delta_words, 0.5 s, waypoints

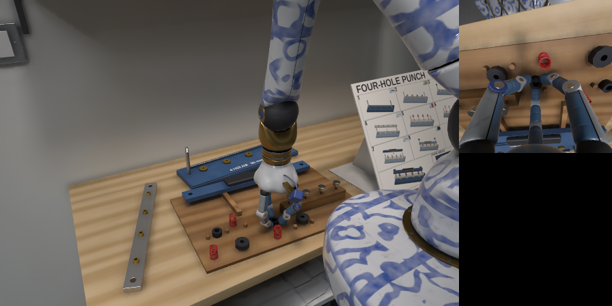R 84 463 600, -1 100 1, -98 -1 21, 18, tips 0 -17 147, 15 9 148, -14 9 148. Base. Camera 488, -2 44 90, 100 4 0

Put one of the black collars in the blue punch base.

R down 1 tipaway 0 close 17t500513493i483490489m516491489 B500500500
